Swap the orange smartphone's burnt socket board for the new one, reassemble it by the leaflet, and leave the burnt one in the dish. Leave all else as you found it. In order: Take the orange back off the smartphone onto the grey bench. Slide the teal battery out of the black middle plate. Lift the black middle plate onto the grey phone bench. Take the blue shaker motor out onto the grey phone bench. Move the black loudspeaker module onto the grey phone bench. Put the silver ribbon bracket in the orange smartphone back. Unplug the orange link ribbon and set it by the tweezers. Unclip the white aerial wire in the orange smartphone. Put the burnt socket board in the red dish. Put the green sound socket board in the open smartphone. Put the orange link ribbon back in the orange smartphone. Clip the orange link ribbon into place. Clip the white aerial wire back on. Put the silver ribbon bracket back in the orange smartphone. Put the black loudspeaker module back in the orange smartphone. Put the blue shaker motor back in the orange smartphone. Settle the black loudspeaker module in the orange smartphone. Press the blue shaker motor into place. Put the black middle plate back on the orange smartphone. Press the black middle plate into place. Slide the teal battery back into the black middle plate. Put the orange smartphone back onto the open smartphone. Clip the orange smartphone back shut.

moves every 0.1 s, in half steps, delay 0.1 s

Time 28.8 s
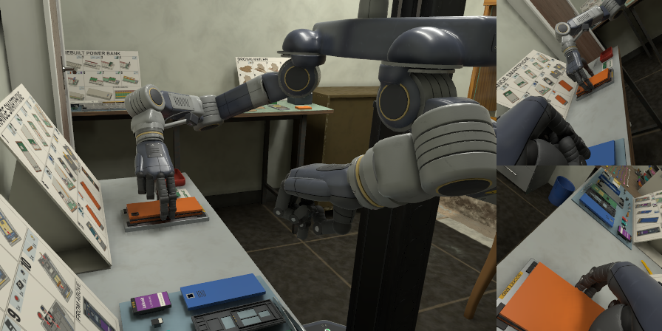C516 R457584455501600499535499406073t515504625i524592626m506592625r490540563l479539557e472550549 L519558374478594526561534429000t521456581i517452625m506456575r490460566l478461560e610545367

Rr500500497l500500498
R502498503m500492500r500500497l500500498
R502494503
R501488502t501515500r500501497l500501498e496488501
R501484502
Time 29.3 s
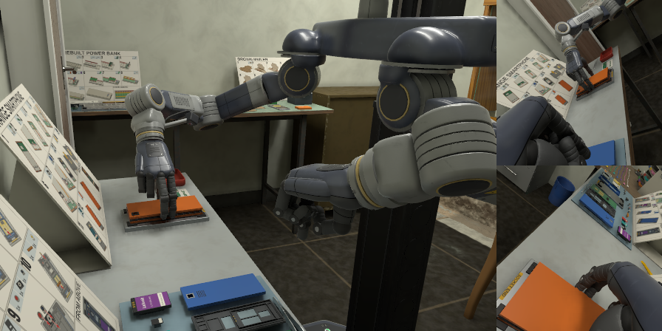C516 R457584455500600499535499406073t515504624i524591625m506591625r491540559l479540554e472550549 L519558374478594526561534429000t521456581i517452625m506456575r490460566l478461560e610546367

R501482502
R501478502r499501498l500501498
R501480502
hold
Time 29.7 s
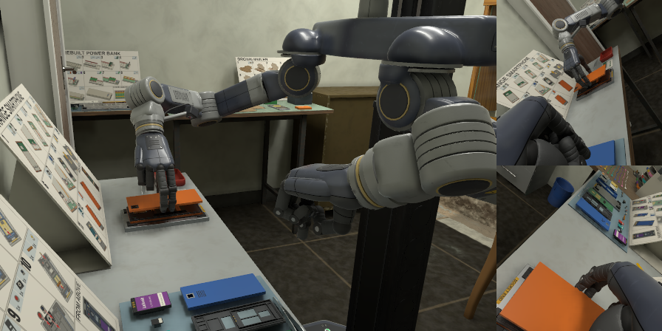C516 R457580455500600499535499406073t515504624i524591625m506591625r490542557l479541552e471548549 L519558374478594526561534429000t521456581i517452625m506456575r490460566l478461560e610545367

Rt502515500r500502499
hold
hold
R508498490
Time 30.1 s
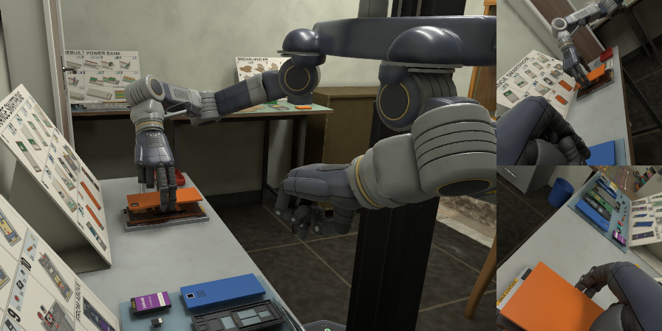C516 R457579455500600499535499406073t516504624i524591625m506591625r490543555l478541551e471547549 L519558374478594526561534429000t521456581i517452625m506456575r490460566l478461560e610545367

R515498475501498502500
R521498461
R528498446e484490460
R535498432501500502500e482486447
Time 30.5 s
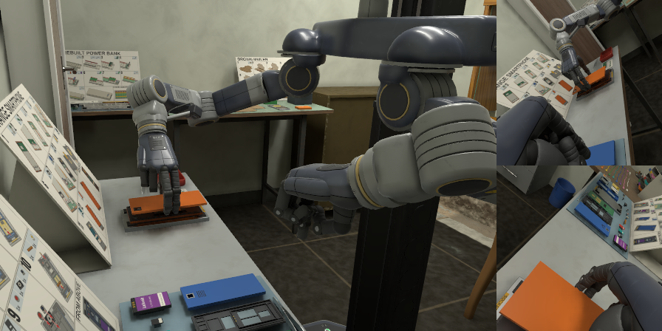C516 R460579448500600500536500407073t516504624i524591625m506591625r490543555l478541551e469547544 L519558374478594526561534429000t521456581i517452625m506456575r490460566l478461560e610545367

R540502424502498503500e484488435
R537516431t499516500e491496441
R530530448
R517532471498500501500
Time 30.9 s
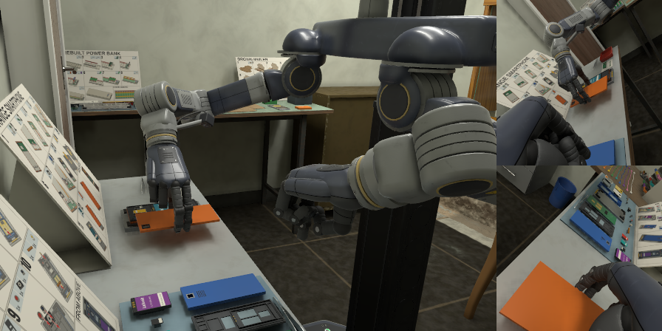C516 R467581434498600501537502407073t516504624i524591625m506591625r490543555l478541551e466544531 L519558374478594526561534429000t521456581i517452625m506456575r490460566l478461560e610545367

R506530491
R503522501
R502514503
R499506503
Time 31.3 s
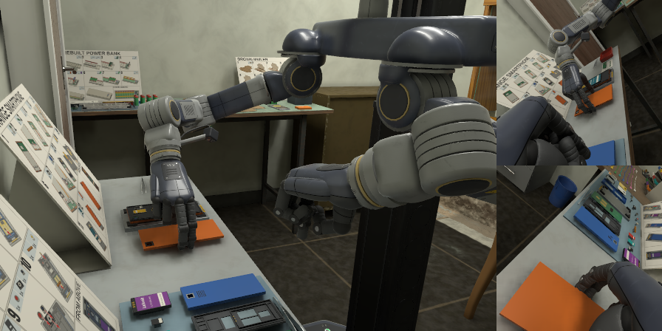C516 R469587430498600501537501407073t515504624i524591625m506591625r490543555l478541551e467547528 L519558374478594526561534429000t521456581i517452625m506456575r490460566l478461560e610545367

hold
hold
Rt501512500i499495500m499494499
Rt500504500i500498500m500498500
Rt500499500i500501500m500501500
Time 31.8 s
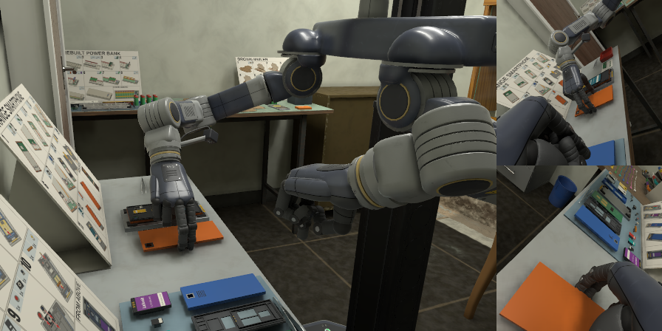C516 R469588430498600500537501407073t515504624i524591625m507591625r490543555l478541551e467548528 L519558374478594526561534429000t521456581i517452625m506456575r490460566l478461560e610545367

Rt500498500i500502500m500502500
Rt500497500i500504500m500504500
Rt500496500i500505500m500505500
Rt500494500i500505500m500508500r500498504l500500503
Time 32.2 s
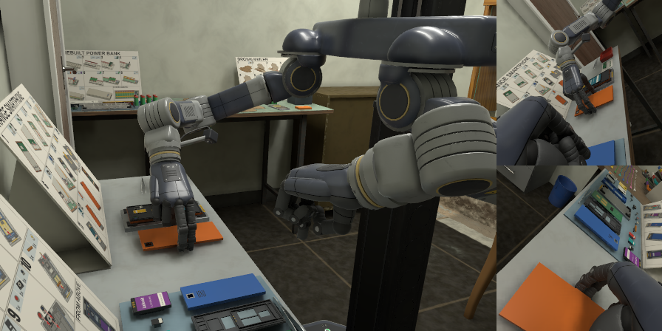C516 R469588430498600500537501407077t515501624i524594625m506593625r490543555l478541551e467548528 L519558374478594526561534429000t521456581i517452625m506456575r490460566l478461560e610545367

Rm500508500l500499503
Rr500498507l501498506
Rm500504500l500499504
Rr500500503l500500503
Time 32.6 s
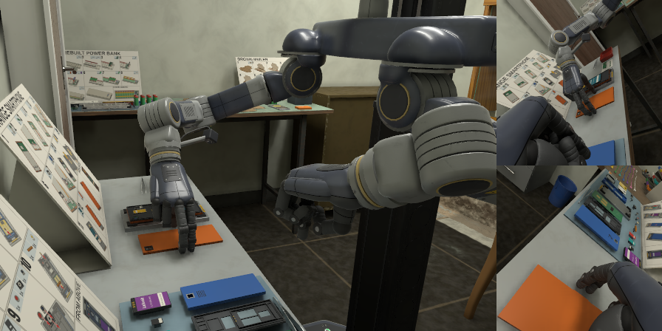C516 R469588430498600500537501407090t515495624i524599625m506601625r490541560l478540554e467548528 L519558374478594526561534429000t521456581i517452625m506456575r490460566l478461560e610545367

Rm500501500r500500502l500500502
Rr500500502
R501494502m500499500
R501490502m500498501r500500502l500500501
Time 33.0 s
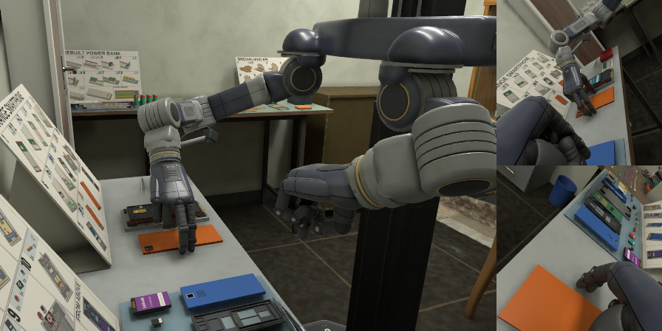C516 R469588430498600500537501407091t515495624i524599625m507603625r490541564l478540558e467548528 L519558374478594526561534429000t521456581i517452625m506456575r490460566l478461560e610545367

R502484503m500497500
R502478503m500497500r500499501
R501472502
R501472502l501499501
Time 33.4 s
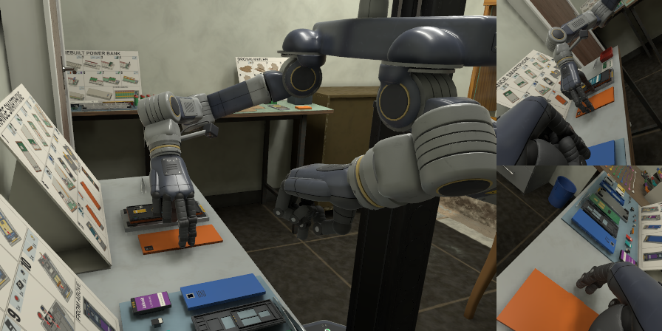C516 R469585430498600501537501407089t515495624i524599625m506600625r490541566l478540559e466547528 L519558374478594526561534429000t521456581i517452625m506456575r490460566l478461560e610545367

R501482502
hold
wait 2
Rm500499500
Rt500498500i498502500m499485498
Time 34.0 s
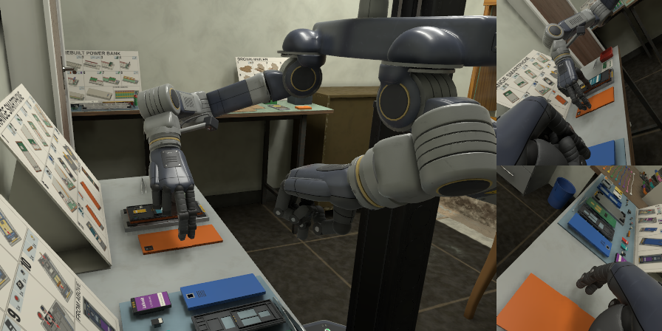C516 R469581430498600501537501407089t515495624i524599625m506599625r490540566l479539560e466545528 L519558374478594526561534429000t521456581i517452625m506456575r490460566l478461560e610545367

Rt500496500i495505500m498463485
Rt500494499i493506499m499450463
Rt500495499i493504499m501462456
Ri496502499m501481469
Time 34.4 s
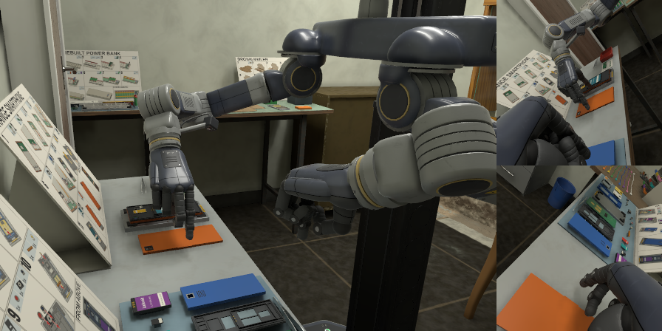C516 R469581430498600501537501407074t515490624i518604624m505554601r490540566l479539560e466545528 L519558374478594526561534429000t521456581i517452625m506456575r490460566l478461560e610545367

Rm501495487
Rm500498493
hold
R500494507t500508501i500492501m500500496
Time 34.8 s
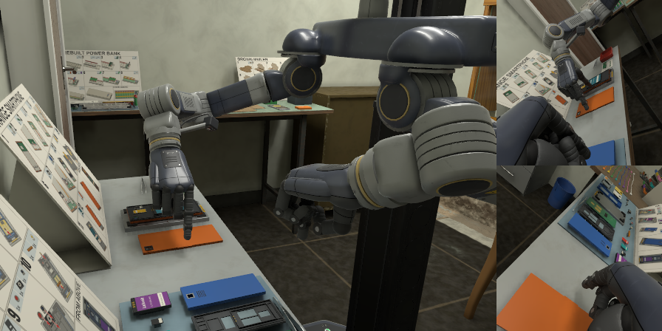C516 R469581430498600501537501407071t515488623i515604624m506544577r490540566l479539560e466545528 L519558374478594526561534429000t521456581i517452625m506456575r490460566l478461560e610545367

R496484515t500511501i500488501
R488482532501500497500t500513501i500488500e497488524
R482488551501500494500t500511498
R474494572502502492500t500511492i500492490
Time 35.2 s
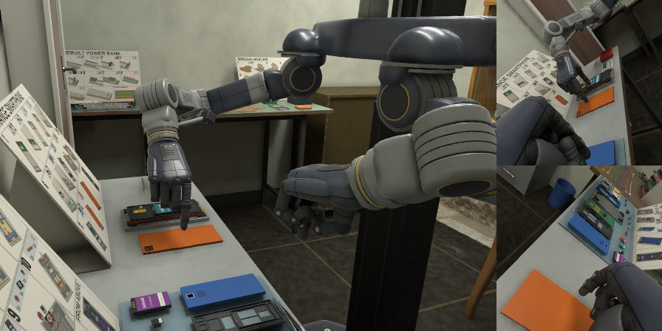C516 R468579434499600501537501407052t515500624i515590626m506544575r490540566l479539560e465544531 L519558374478594526561534429000t521456581i517452625m506456575r490460566l478461560e610545367

R467498586502502489500t500512484i500490484
R469506585503502491500t501509495i500495499m500500499l500500499e517512556
R475516569503500493500t500499500i500502498l500501500e515508546
R483524546501500494500t500501496i500499495
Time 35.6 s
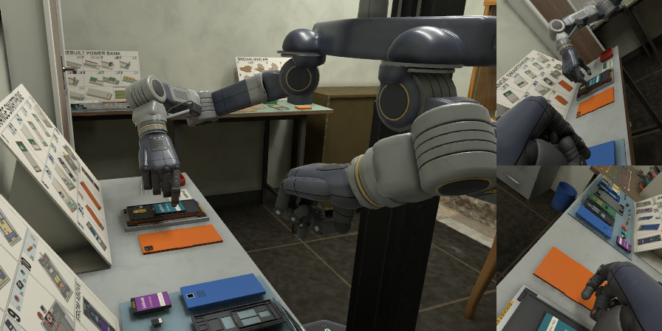C516 R461579452506600502536500407034t516514614i515582618m506544574r490540566l479539559e469546543 L519558374478594526561534429000t521456581i517452625m506456575r490460566l478461560e610545367

R493526522t499502496i500497496
R500520507502500499500t499500496i499499496m500500501
Rt499500500i500499499
Rt500504500i501495497m500500498r500501498l500500498
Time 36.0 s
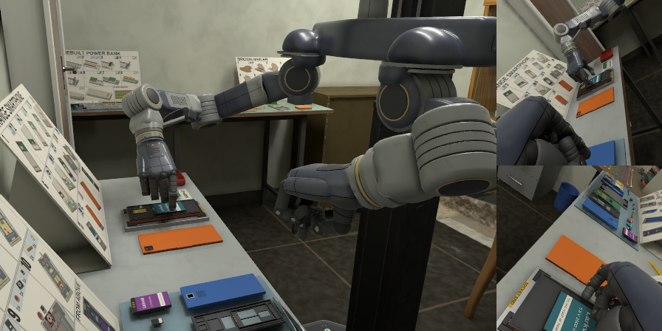C516 R460584456509600503536500407034t515513612i515581613m506544574r490540566l479540560e471549548 L519558374478594526561534429000t521456581i517452625m506456575r490460566l478461560e610546367

Rt500501500i501500500m500500499r500501500l500499500
Rt500504499i500497500m500500498r500500499l500500499
R501502502t500499500i499501500m500500501r500500501l500500501
R501510502t500503499i500496498m500500499r500500499l500500499
R501512502t501505499i501494498m500500497r500500497l501500497
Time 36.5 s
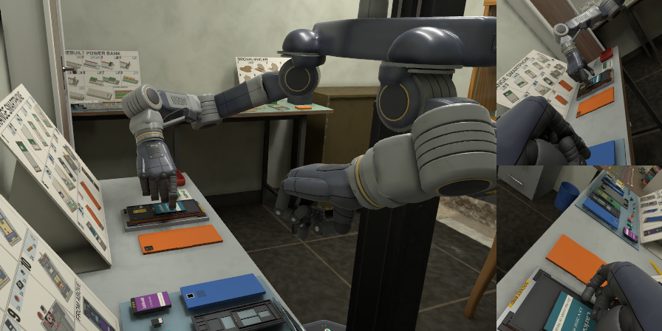C516 R460584456508600503536500407029t515516611i515577612m506544573r490540565l478539559e471549547 L519558374478594526561534429000t521456581i517452625m506456575r490460566l478461560e610546367

R499510503t501507499i501493498l501500497
R501508502t500496499i499505500m500500502r500500502l500500501
R501506502t500494498i499508500r500500502l500500502
R503506501t500492498i499510500
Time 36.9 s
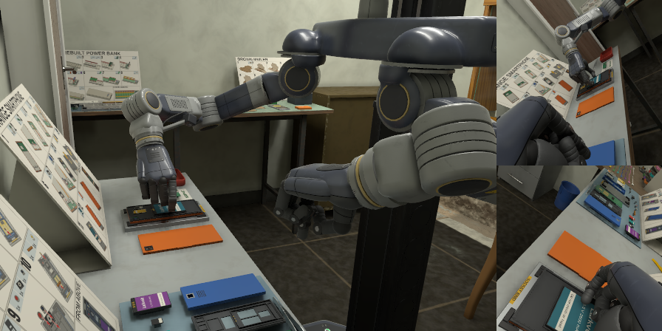C516 R459587456508600503536500407024t516519610i516572609m506544571r490540563l479539557e471550547 L519558374478594526561534429000t521456581i517452625m506456575r490460566l478461560e610546367

R501506502i499508500r500500501l500500501
Rt500499499i499507501
Rt500501500i499506502
Ri500500501
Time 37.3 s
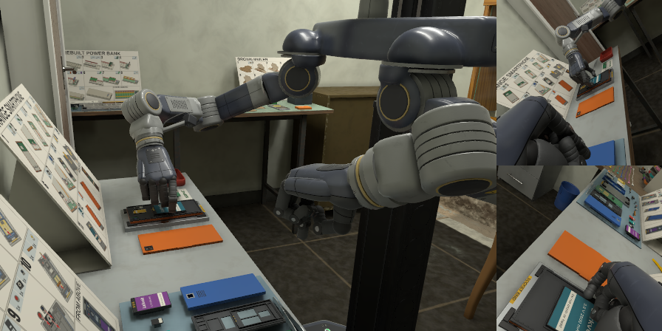C516 R459587456508600503536499407035t516513608i515582609m506544574r490540565l479539559e472551547 L519558374478594526561534429000t521456581i517452625m506456575r490460566l478461560e610546367

Rt501507498i501492498
hold
hold
Rt500501500i500499500
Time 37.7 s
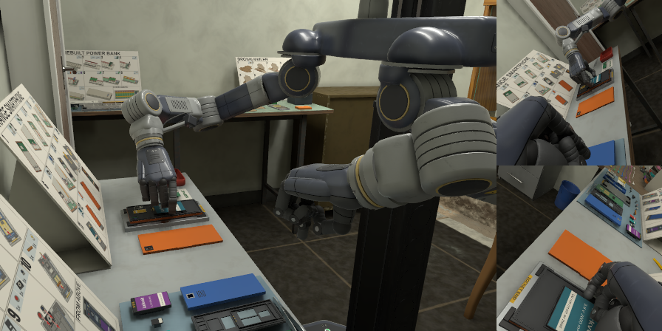C516 R459587456508600503536500407029t516517607i516578608m506544574r490540566l478539559e472551547 L519558374478594526561534429000t521456581i517452625m506456575r490460566l478461560e610546367

Rt499503500i500497500m500500499
Rt500505499i501494499m500500497r500500497l501500497
Rt500507498i501493498
Rm500500497
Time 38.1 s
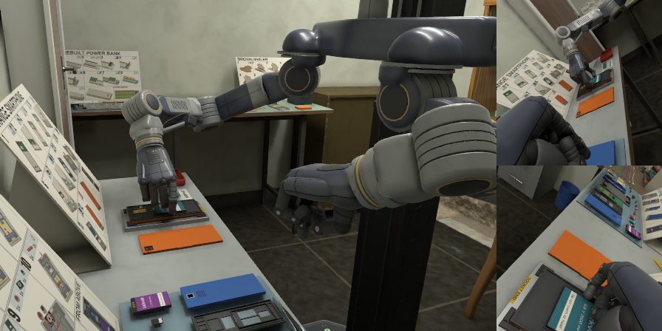C516 R459587456508600503536500407029t516517607i516578608m506544573r490540565l479539559e472551547 L519558374478594526561534429000t521456581i517452625m506456575r490460566l478461560e610546367

Rm500500497r500500497l501500498
Rm500500497l500500498
Rm500500497r500500497l500500498
R503498501m500500497r500500497l500500498
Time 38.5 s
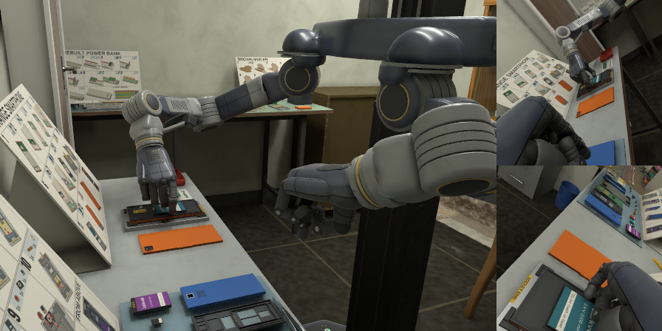C516 R459587456508600503536500407029t517518607i516579608m506544569r491540561l479539555e472551547 L519558374478594526561534429000t521456581i517452625m506456575r490460566l478461560e610546367

R503494501
R501490502m500500497r499501497l500501498
R501488502
R501488502m500500497
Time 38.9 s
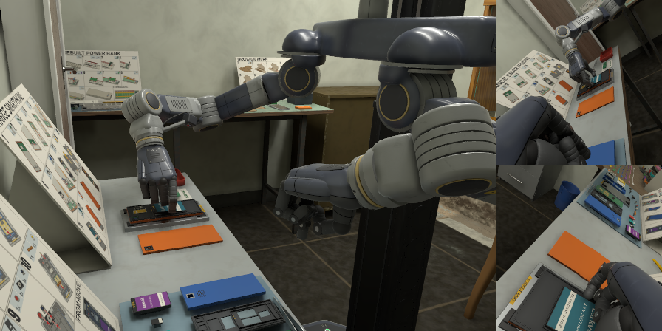C516 R459586456508600503536500407028t517518607i516579608m506544566r491540558l479539553e471550547 L519558374478594526561534429000t521456581i517452625m506456575r490460566l478461560e610546367

R501490502m500501498r500501499l500501499
hold
hold
Rr500502499l500501499
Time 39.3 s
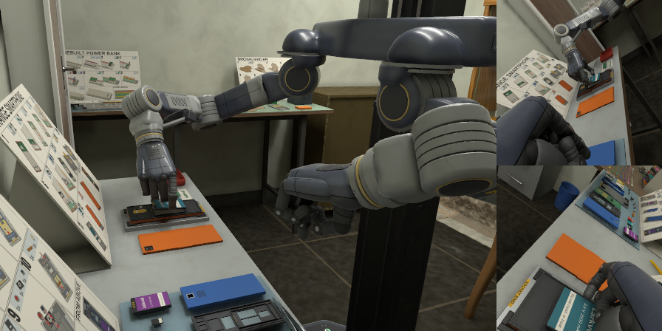C516 R460585456508600503536500407029t517518607i516579608m506545563r490542557l478541552e471550547 L519558374478594526561534429000t521456581i517452625m506456575r490460566l478461560e610546367

hold
R494498502
R481498501502500499500
R466500497502500496500
R451500493501500494500e484482470
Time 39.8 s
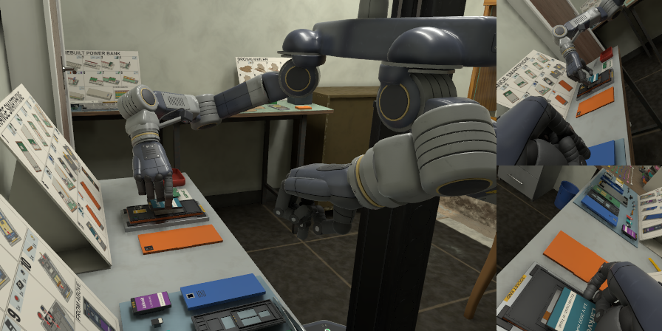C516 R457585456509600504536500407029t517518607i516579608m506545563r490543556l478542551e471549546 L519558374478594526561534429000t521456581i517452625m506456575r490460566l478461560e610546367

R448500495502498492500e483478465
R453500496502498492500
R463502496
R474502498
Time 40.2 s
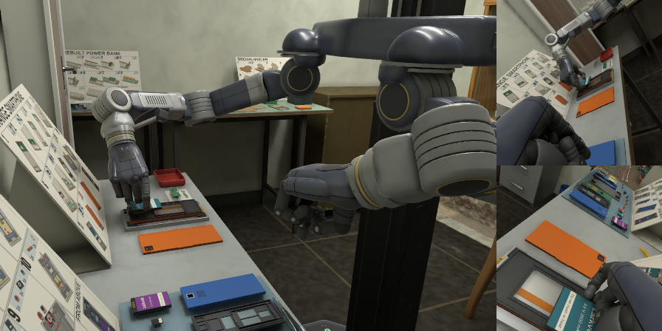C516 R446585454515599505537499407029t517518607i516579608m506545563r490543556l478542551e467545539 L519558374478594526561534429000t521456581i517452625m506456575r490460566l478461560e610545367

R486504500500500500500
R494506502
R498504501
hold
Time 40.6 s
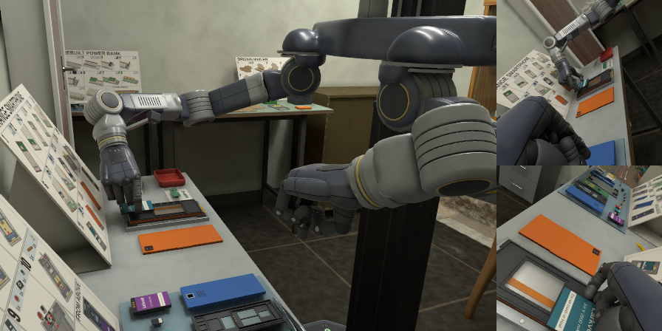C516 R443586454516599505537499407029t517518607i516579608m506545563r490543556l478542551e466545536 L519558374478594526561534429000t521456581i517452625m506456575r490460566l478461560e610545367

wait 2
Rt500503499i501496499
Rt499500500i500499500
Rt500498500i500502502
Rt500497501i499503504
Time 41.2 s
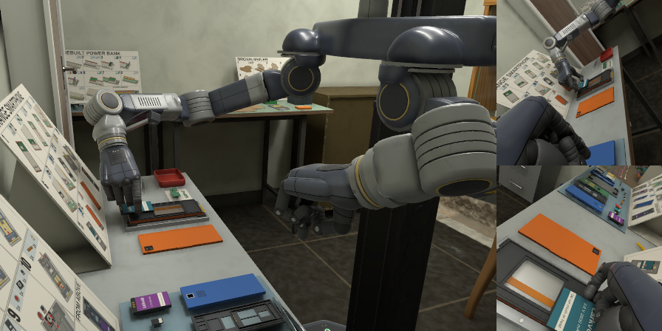C516 R443586454515599505537499407029t517518607i516579608m506545563r490543556l478542551e466545536 L519558374478594526561534429000t521456581i517452625m506456575r490460566l478461560e610545367

Rt499496502i499502503m500500501r500499501l500500501
Rt499497502i499500500m500499505r500498504l500498504
Ri500499499m500500506r500499503l500499503
R501498502m500500506r500498506l500499504
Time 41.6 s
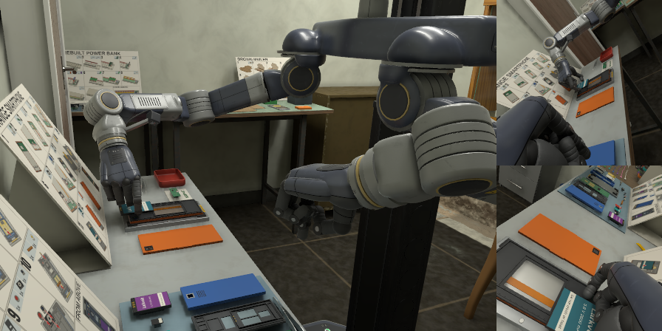C516 R443586454515599505537499407034t516514609i515581611m506545564r490542557l478541552e466545536 L519558374478594526561534429000t521456581i517452625m506456575r490460566l478461560e610545367

R502492503m500500506r500499504
R505482504m500499505l501498504
R513478505500510500500m500499504r500500502 L496500508500502500500
R522482507500530500500r500500502l501499503 L488502518500504500500
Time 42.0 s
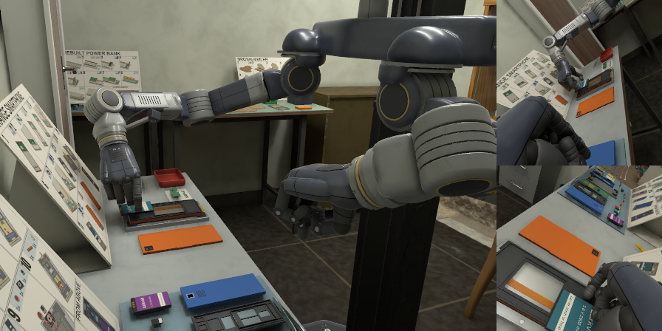C516 R443585454515599505537499407034t516514609i515580610m506544572r490540563l478540556e466544536 L519558374478594526561534429000t521456581i517452625m506456575r490460566l478461560e610545367

R527490511500546500500r500500502e518510561 L477506533500508500500
R531494513500556500500r500500502 L466508546501514502500
R534498513500560500500 L454510556501518502500e454504479
R537498511500562500500 L444514566503520501500e441502475
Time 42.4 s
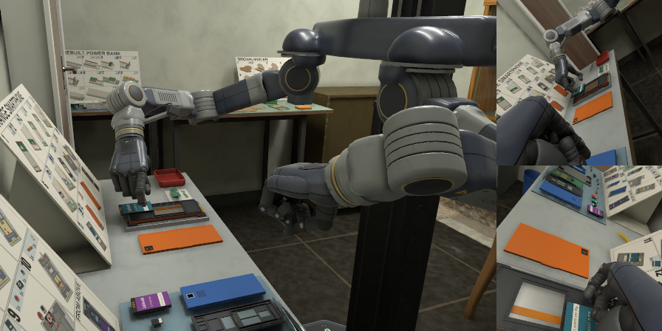C516 R448582455516599501506500400033t516514609i515580610m506543574r490540565l479539559e470546548 L514560380480594528556535425000t521456581i517452625m506456575r490460566l478461560e605547364

R537498511500562500500 L439516574503522501500e428506474
R540500511500562500500 L435518579501522502500e418506477
R542500512502562499500 L434516580501522502500e411506481
R541500513502562499500e512516506 L434516580504522502500e404506489
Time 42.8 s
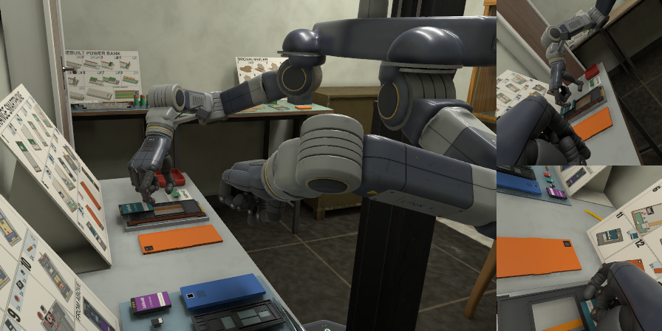C516 R456582457514599494460500408033t516514609i515580610m506543574r490540566l479539559e476548559 L501563396484593532543536417000t521456581i517452625m506456575r490460566l478461560e590547359

R537500511501564502500 L433518578504524502500e401504494
R536498509501564502500 L434518577502524503500e396502501
R533500509500562500500 L435516579502522503500e396502511
R529502507500558500500 L435516579503522501500e393502521
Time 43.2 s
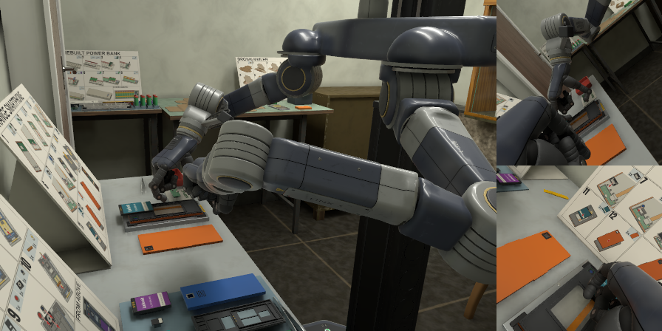C516 R465582459509599489422500437033t516514609i515580610m506543574r490540566l479539559e477552558 L486567414490592537527538412000t521456581i517452625m506456575r490460566l478461560e568548357

R525508507501544502500 L434518580503522501500e391498529
R518514505 L434518580502524503500e393496538
R511512502 L434516580502524503500e392494548
R507506503 L434516580502522503500e395492559
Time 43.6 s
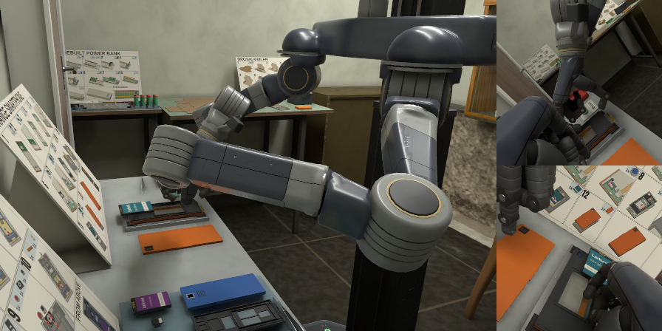C516 R469584460504599487407499464033t516514609i515580610m506543574r490540566l479539559e476556551 L471572431497592540510540409000t521456581i517452625m506456575r490460566l478461560e544547364

L440520575501520502500e408492564
L452530565501518502500e425496564
L467534547501512502500
L482530527501504502500
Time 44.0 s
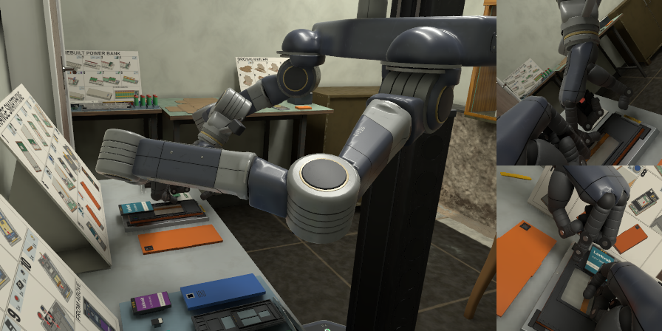C516 R470585461505599487407500464033t516514609i515580610m506543574r490540566l479539559e476556551 L458577447503591541495541409000t521456581i517452625m506456575r490460566l478461560e523546377

L495524513
L500518507
L501510504
hold
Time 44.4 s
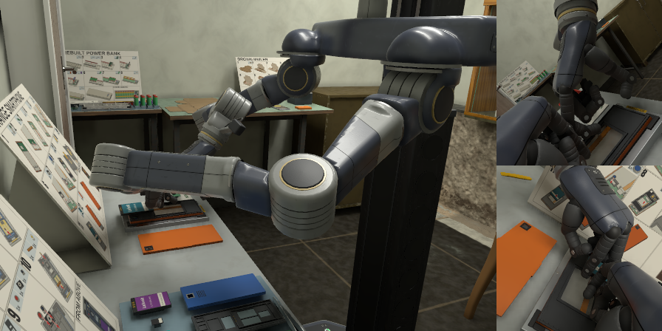C516 R470585461505599487407500464033t516514609i515580610m506543574r490540566l479539559e476556551 L455583452503591542493542409000t521456581i517452625m506456575r490460566l478461560e520548382

hold
hold
R503500501500502500500
L503498498
L504498495
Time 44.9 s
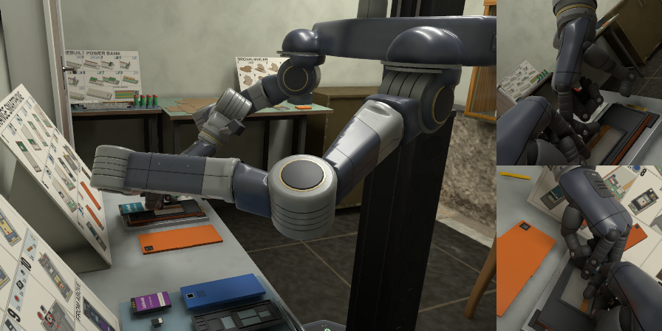C516 R470585461505599487407500464033t516514609i515580610m506543574r490540566l479539559e476556551 L455583452503591542493542409000t521456581i517452625m506456575r490460566l478461560e520548382

hold
hold
hold
R502506499t501505497i501495497 L503506501
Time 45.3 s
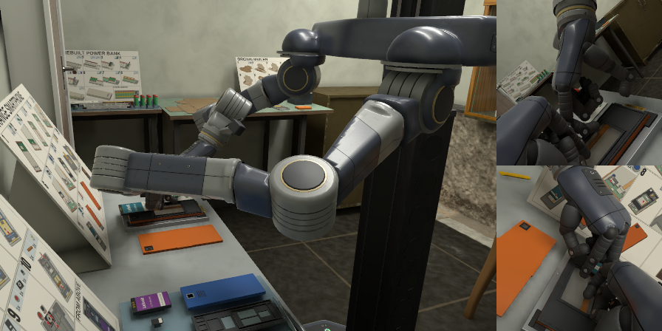C516 R470585461505599487407500464033t516514609i515580610m506543574r490540566l479539559e476556551 L455583451503591542493542409000t521456581i517452625m506456575r490460566l478461560e520548382

R502514499500498500500 L502512499
R502516499 L502514499
R502514499t500502499 L503514501
R502510499t500504499i501497499m500500499r500500499l500500499 L503514501
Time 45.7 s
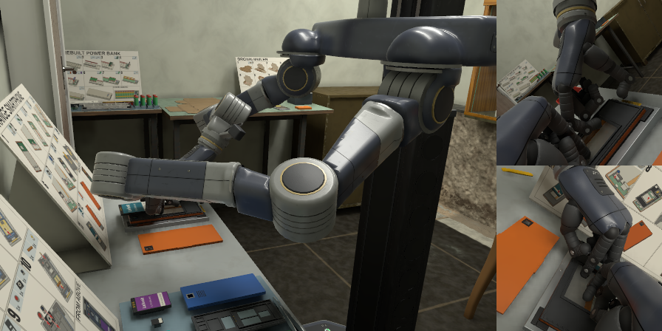C516 R470588460505599487407500464026t517518606i516576608m506543574r490540566l479539559e477557552 L455586451503591542494542409000t521456581i517452625m506456575r490460566l478461560e521549382

R503506501t499500500i500499500m500500501r500500501l500500501 L502520499
Rt500502500i500496499m500500499r500500499l500500499 L502526499
Rt500499501i500500501m500500501r500500501l500500501 L503532501
L501536502e499506506
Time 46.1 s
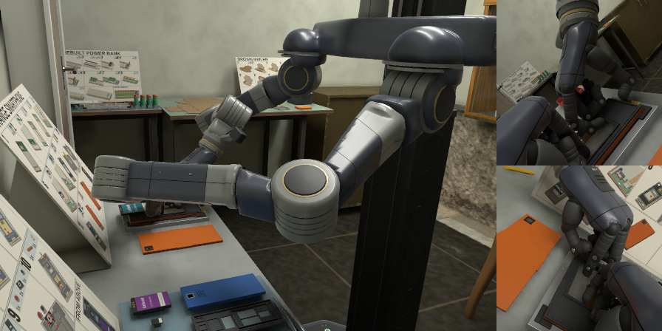C516 R471589460505599487407500464023t516520606i517573607m506543574r490540565l478539559e478558552 L455586450502590543493543410000t521456581i517450625m506456575r490460566l478461560e521550383

Rt500499500 L502538503i500503499e499506506
Ri500501500 Li501504499e499508506
hold
L502538506i501505498
